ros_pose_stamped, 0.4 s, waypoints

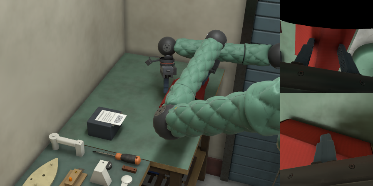R 782 -321 867, -16 28 -95, 58 -75 -32, 0. L 639 -348 965, 28 8 -96, -93 -23 -29, 48. Camera -6 1067 1902, 47 -69 -55, -83 -56 0
right_pose: {position: {x: 0.7821, y: -0.3213, z: 0.8672}, orientation: {x: -0.935, y: -0.314, z: 0.032, w: 0.159}}
right_gripper: {position: 0.0000}
left_pose: {position: {x: 0.6389, y: -0.3483, z: 0.9645}, orientation: {x: -0.778, y: 0.610, z: -0.090, w: 0.118}}
left_gripper: {position: 0.0484}

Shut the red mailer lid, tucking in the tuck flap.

right_pose: {position: {x: 0.7816, y: -0.3206, z: 0.8665}, orientation: {x: -0.935, y: -0.315, z: 0.034, w: 0.160}}
left_pose: {position: {x: 0.6563, y: -0.3430, z: 0.9378}, orientation: {x: -0.774, y: 0.607, z: -0.110, w: 0.143}}
left_gripper: {position: 0.0481}
